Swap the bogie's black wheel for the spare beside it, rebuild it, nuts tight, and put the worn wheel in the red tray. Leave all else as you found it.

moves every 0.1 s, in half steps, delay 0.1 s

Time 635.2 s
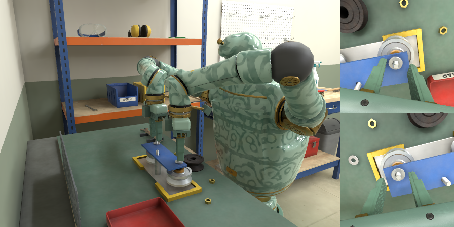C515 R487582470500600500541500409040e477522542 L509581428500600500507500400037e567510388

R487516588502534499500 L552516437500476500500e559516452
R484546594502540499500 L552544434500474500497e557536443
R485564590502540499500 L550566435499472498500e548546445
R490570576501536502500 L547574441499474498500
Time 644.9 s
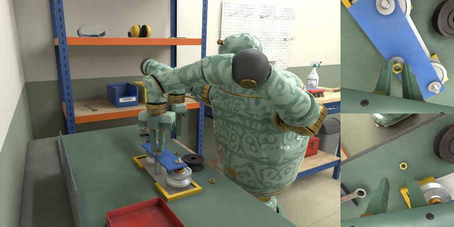C515 R506588490500600500526500403029e476526556 L490585444500600500595500468016e548514404

hold
L501502502500550500500
L501506502500600500500
L501506502500624500500
L503504500500624500500
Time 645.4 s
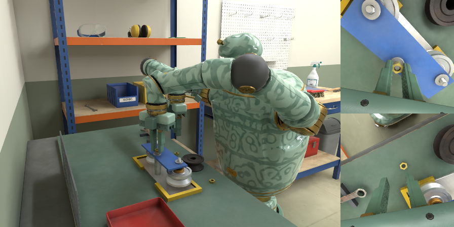C515 R506588490500600500526500403029e476526556 L490585444500600500572500430016e546521400

L503504500499624498500
L503504500499626498500
L503504500502626499500
L503504500502626499500
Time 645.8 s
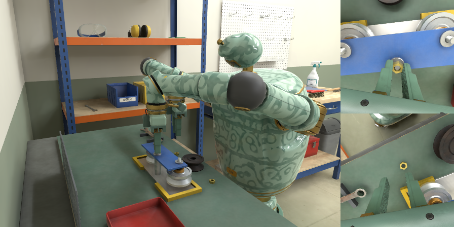C515 R506588490500600500526500403029e476526556 L490585444499600500490500400016e544531397

L503504500500626500500
L503504500500626500500
L503504500499626498500
L503504500499626498500
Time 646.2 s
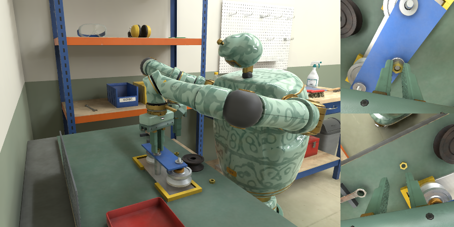C515 R506588490500600500526500403029e476526556 L490585444500600500416500445016e542541395

L503504500500626500500e488556505
L503504500500626500500
L503504500500626500500
L501504502502626499500
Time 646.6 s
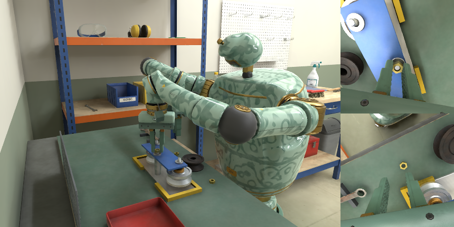C515 R506588490500600500526500403029e476525556 L490585444500600500405500531016e540550396

L501504502502626499500e495520504
L501504502500626500500e498506501
L501504502500626500500e500502500
L503504500500610500513e500500500
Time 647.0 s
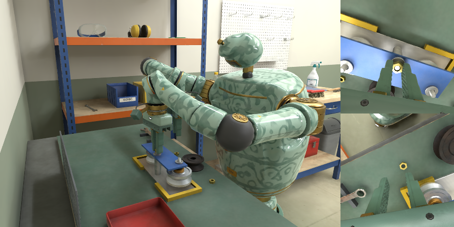C515 R506588490500600500526500403029e476525556 L490585444500600500465500594016e539553397

L501502502500526500500
L501500502500434500500
L501494502500386500500
L503496500500376500500
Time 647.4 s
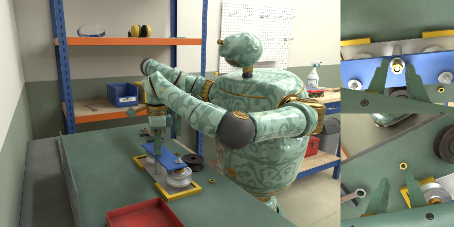C515 R506588490500600500526500403029e476525556 L490586444500600500465500594029e541547396

L502498499500374500500
L500498500500374500500
L500498500500376500500
L500498500500376500500
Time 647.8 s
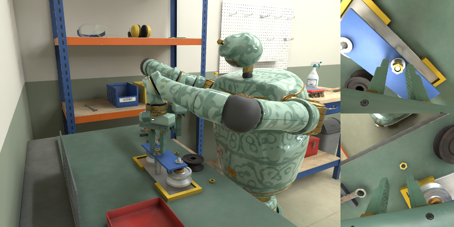C515 R506588490500600500526500403029e476525556 L490586444500600500405500531029e543536396

L502498499500376500500
L501498502498376501500
L501498502500376500500
L501498502500374500500
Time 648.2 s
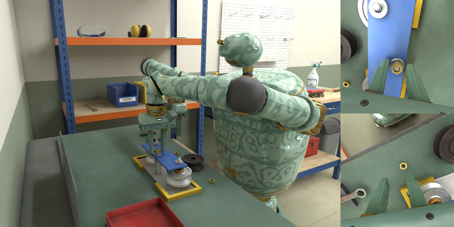C515 R506588490500600500526500403029e476525556 L490586444500600500416500446029e545526398

L502498499500374500500
L502498499500376500500
L500498500500376500500
L500498500500376500500e506470521
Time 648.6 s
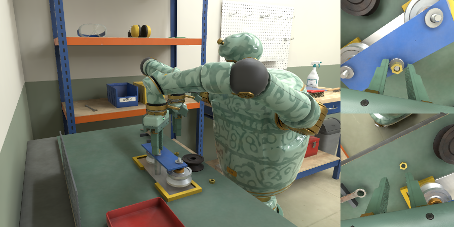C515 R506588490500600500526500403029e476525556 L490586444500600500490500400029e547516403

L501498502498376501500e503486510
L502500499500374500500e503494503
L502500499500374500500e500500500
L501498502500392500471e500500500
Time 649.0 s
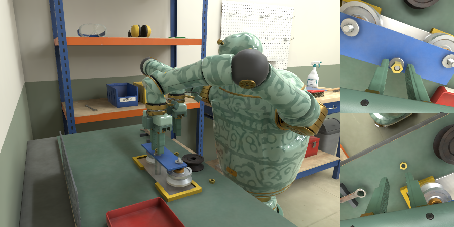C515 R506588490500600500526500403029e476526556 L490586444500600500572500431029e548514405

L501498502500476500500
L503498500500566500500
L503500500501614502500
L501500502500626500500
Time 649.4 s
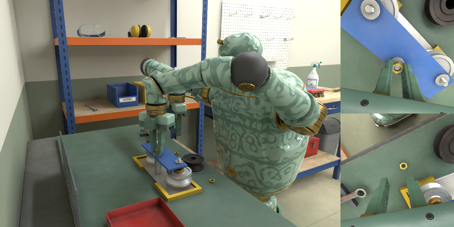C515 R506588490500600500526500403029e476525556 L490586444500600500572500431016e546520401

L503500500500626500500
L503500500500626500500
L503500500502624499500
L503500500502624499500
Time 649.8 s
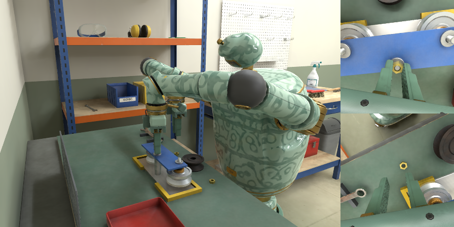C515 R506588490500600500526500403029e476525556 L489586444499600500490500401016e544530397

L503500500500626500500
L503500500500626500500
L503500500500624500500
L503500500500624500500e487554500
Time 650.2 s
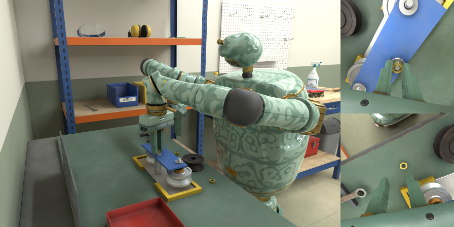C515 R506588490500600500526500403029e476525556 L490586444500600500416500446016e542540396

L503500500500626500500
L503500500500626500500
L503500500500624500500
L503500500500624500500
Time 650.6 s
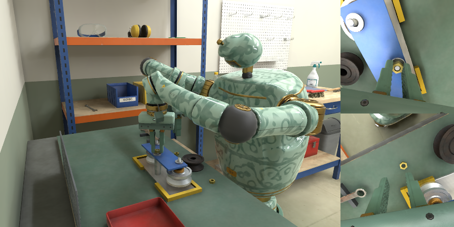C515 R506588490500600500526500403029e476526556 L490586444500600500405500532016e540550396

L502500499500626500500e495524507
L500500500500626500500e498510504
L500500500500624500500e500502500
L500498500500616500500e500496500
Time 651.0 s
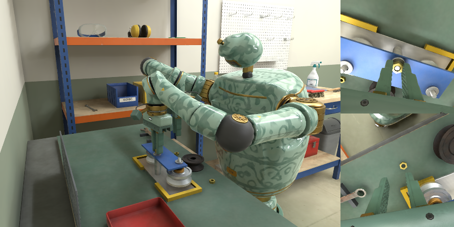C515 R506588490500600500526500403029e476526556 L490586444500600500466500594016e539553397

L500498500500576500500
hold
hold
hold
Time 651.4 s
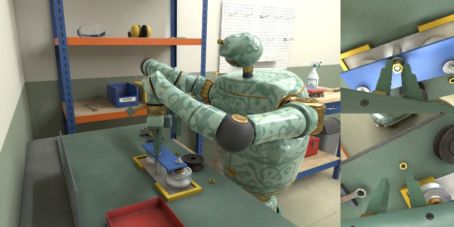C515 R506588490500600500526500403029e476525556 L490586444500600500510500600016e539553397

L501498502500450500513
L501498502500400500500
L501498502500376500500
L500498500500374500500
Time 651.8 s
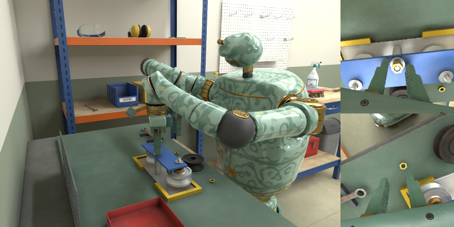C515 R506588490500600500526500403029e476525556 L490586444500600500466500594029e541546396

L502498499500374500500
L502498499498376501500
L501498502498376501500
L501498502500376500500
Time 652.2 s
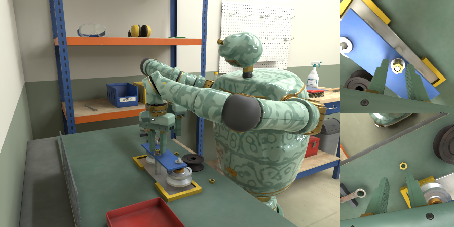C515 R506588490500600500526500403029e476525556 L490586444500600500405500532029e543535396

L501500502500376500500
L500500500500374500500
L500498500500374500500
L502496499501376502500
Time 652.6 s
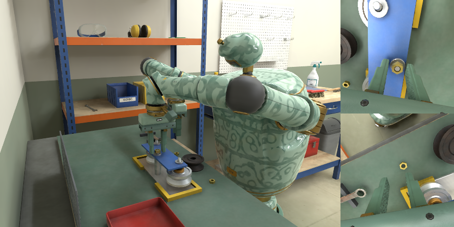C515 R506588490500600500526500403029e476525556 L490586444500600500416500445029e545526399

L502498499500376500500
L503498500500376500500
L501498502498376501500
L500498500498376501500e508470519
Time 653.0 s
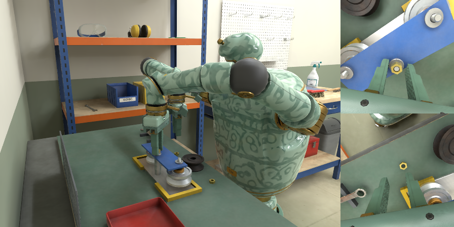C515 R506588490500600500526500403029e476525556 L490586444500600500490500400029e547516403

L500498500500374500500e502492506
L502500499501374502500e501496502
L502500499501376502500e502498499
L501498502500392500471e499506496
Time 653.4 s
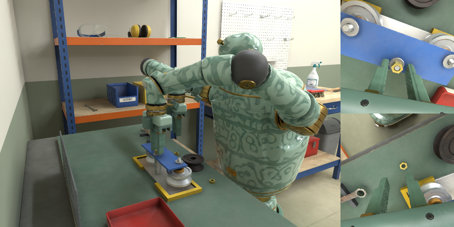C515 R506588490500600500526500403029e476525556 L490586444500600500572500430029e548514405

L501498502500474500500
L501500502500566500500
L503500500500616500500
L503500500500626500500
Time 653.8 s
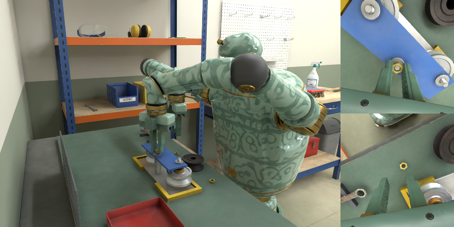C515 R506588490500600500526500403029e476525556 L490586444500600500572500431016e546520401

L503500500500626500500
L503500500502626499500
L503500500502626499500
L503500500500626500500
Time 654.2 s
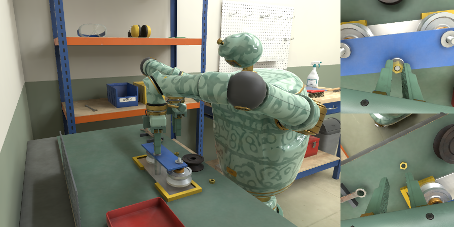C515 R506588490500600500526500403029e476525556 L490586444500600500491500400016e544531397

L503500500500626500500
L503500500500626500500
L503500500500626500500
L503500500500624500500e487552503
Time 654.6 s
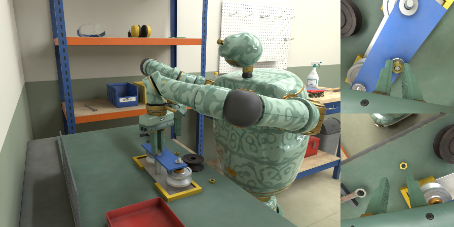C515 R506588490500600500526500403029e476525556 L490586444500600500416500446016e542540395

L503500500500624500500
L503500500500624500500
L503500500500626500500e489550509
L503500500500626500500e491538508
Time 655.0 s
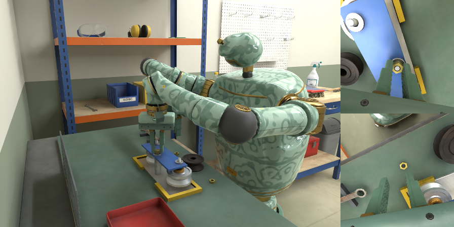C515 R506588490500600500526500403029e476525556 L490586444500600500405500531016e540551396

L501500502500624500500e494520508
L501500502500624500500e497506505
L501500502500626500500e500498500
L501500502500610500513e502494496
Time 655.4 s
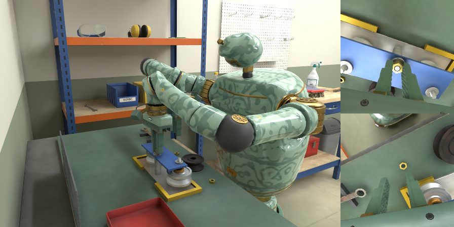C515 R506588490500600500526500403029e476525556 L490586444500600500465500594016e539553397

L501500502500526500500
L500500500500434500500
L502498499500384500500
L502498499500374500500
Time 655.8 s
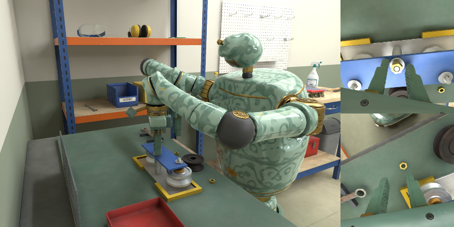C515 R506588490500600500526500403029e476526556 L490586444500600500466500594029e541547396

L502498499500374500500
L500498500500376500500
L501498502500376500500
L501498502500376500500
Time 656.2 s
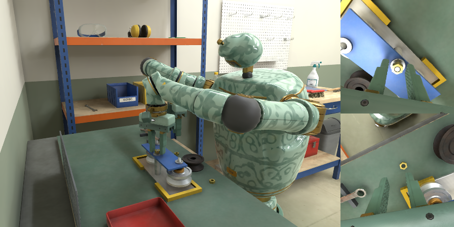C515 R506588490500600500526500403029e476526556 L490586444500600500405500532029e543536396

L503498500500374500500
L500498500500374500500
L500498500500376500500
L501498502500376500500
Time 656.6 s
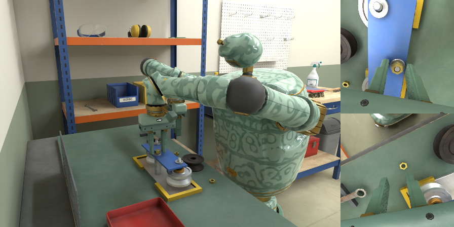C515 R506588490500600500526500403029e476526556 L490586444500600500416500445029e545526398

L503498500498376501500
L502498499498376501500
L500498500500376500500
L500498500500374500500e508470519
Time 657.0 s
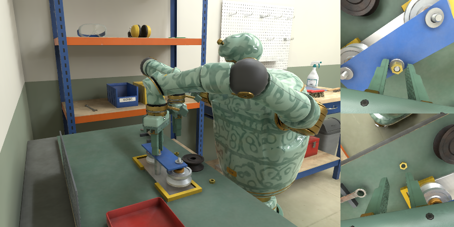C515 R506588490500600500526500403029e476526556 L490586444500600500490500400029e547516403

L501498502500374500500e506482511
L503498500501376502500e504494499
L502498499500376503500e502498499
L502500499500384500500e501498502
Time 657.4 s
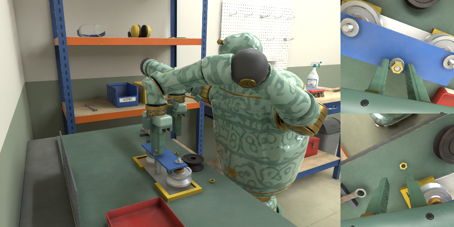C515 R506588490500600500526500403029e476525556 L490586444500600500572500430029e548514405

L500500500500424500500
L500498500500470500500
L501498502
hold
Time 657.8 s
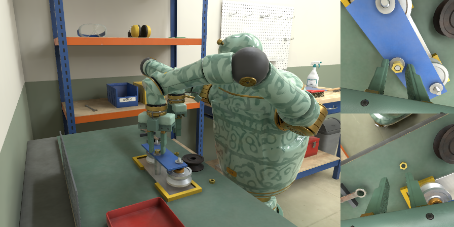C515 R506588490500600500526500403029e476526556 L490586444500600500595500469029e548513406

hold
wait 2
L503498503
hold
hold
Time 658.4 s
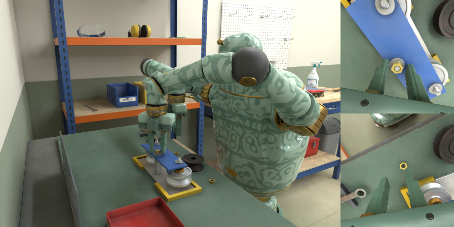C515 R506588490500600500526500403029e476526556 L490586445500600500595500468029e548513406

L502500499
hold
L500500500500526500471
L501498502500574500500
L501500502500610500500
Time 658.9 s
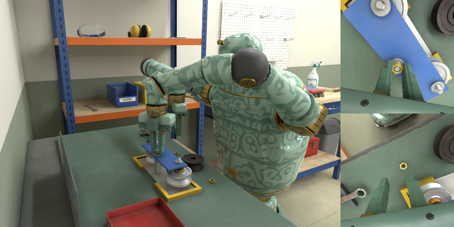C515 R506588490500600500526500403029e476526556 L490586444500600500585500447016e547516404

L501500502500624500500
L501500502500626500500
L501500502502626499500
L501500502502624499500
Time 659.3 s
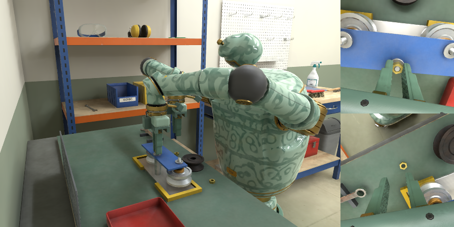C515 R506588490500600500526500403029e476526556 L490586444500600500512500401016e545526398

L501500502500624500500
L501500502500624500500
L501500502502624499500
L503500503502626499500
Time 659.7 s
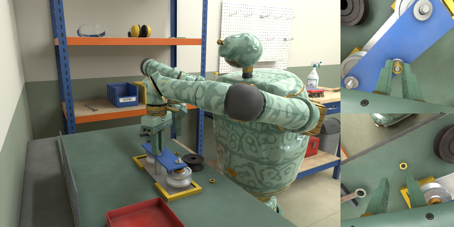C515 R506588490500600500526500403029e476526556 L490586444500600500430500428016e543536396

L503500503500626500500e489554499
L503500503500626500500
L503500503502624499500
L503500503502624499500
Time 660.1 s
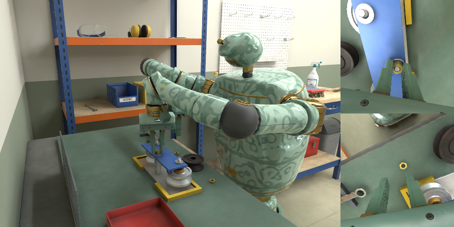C515 R506588490500600500526500403029e476525556 L490586444500600500400500510016e541546396

L503500503502626499500e491552508
L503500503503626500500e492540506
L503500503503624500500e497520503
L503500503500624500500e500502500
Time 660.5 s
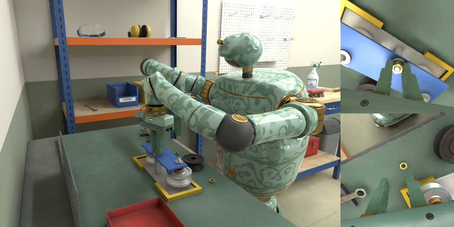C515 R506588490500600500526500403029e476526556 L490586444500600500445500584016e539553397

L503500503500626500500e500502500
L503500503500572500513e502492499
L503500503500476500500
L503498500500404500500
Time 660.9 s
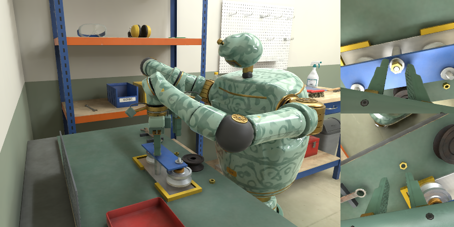C515 R506588490500600500526500403029e476525556 L490586444500600500486500599029e540551397

L502498499500378500500
L500498500500374500500
L500498500500374500500
L500498500500376500500
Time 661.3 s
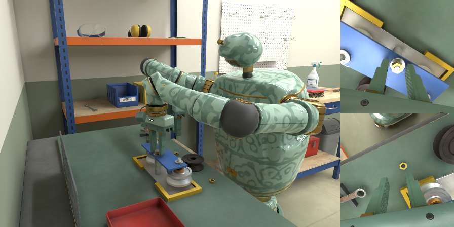C515 R506588490500600500526500403029e476525556 L490586445500600500414500552029e542540396

L502498499500376500500
L503498500500374500500
L503498500498374501500
L501498502498376501500
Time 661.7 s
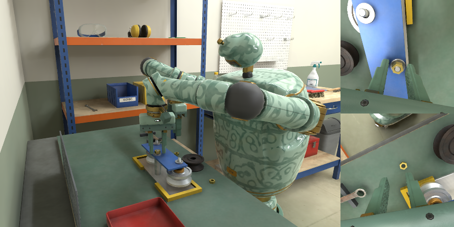C515 R506588490500600500526500403029e476525556 L490586444500600500406500465029e544530397

L500498500500376500500
L500498500500376500500
L502498499500376500500
L501498502501376502500
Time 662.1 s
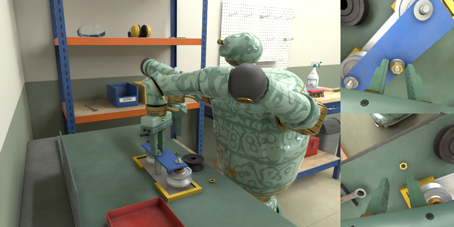C515 R506588490500600500526500403029e476525556 L490586444500600500468500405029e546520401

L501498502501376502500
L502498499500374500500e508470519
L502498499500374500500e504488507
L500498500500376500500e497504500
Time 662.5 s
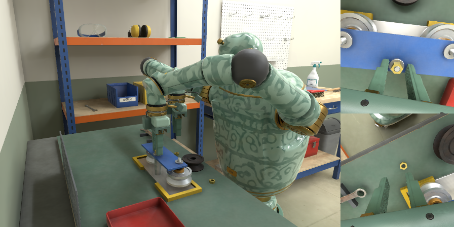C515 R506588490500600500526500403029e476525556 L490586444500600500555500416029e548514405

L500500500500376500500e502500499
L501500502500428500471
L501498502500524500500
L501498502500596500500
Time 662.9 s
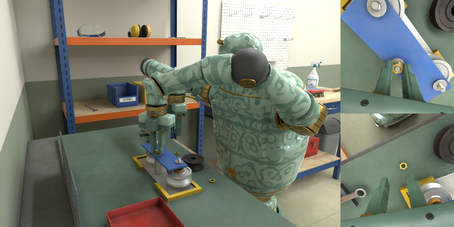C515 R506588490500600500526500403029e476525556 L490586444500600500585500447016e547515404

L501498502500624500500
L501498502500626500500
L503498503500626500500
L503498503502626499500
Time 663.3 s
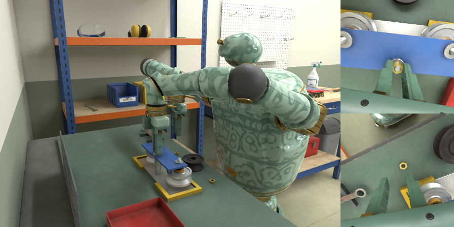C515 R506588490500600500526500403029e476525556 L490586444500600499513499401016e545525399

L504498502502626499500
L504500502502624499500
L504500502502624499500
L503500503502626499500
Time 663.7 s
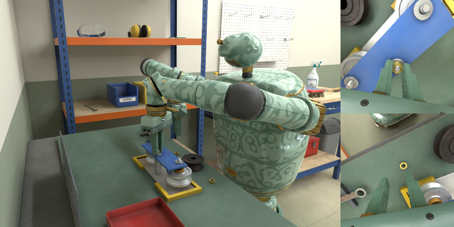C515 R506588490500600500526500403029e476525556 L490586444500600500430500428016e543535396

L503500503502626499500
L503500503500624500500e490558498
L503500503500624500500
L503500503502626499500
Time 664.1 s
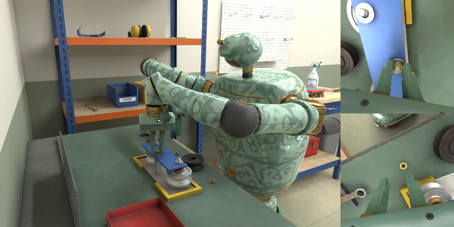C515 R506588490500600500526500403029e476526556 L490586444500600500400500510016e541546396

L503500503502626499500
L501500502502624499500
L501500502500624500500e497524505
L501500502501626502500e498508501
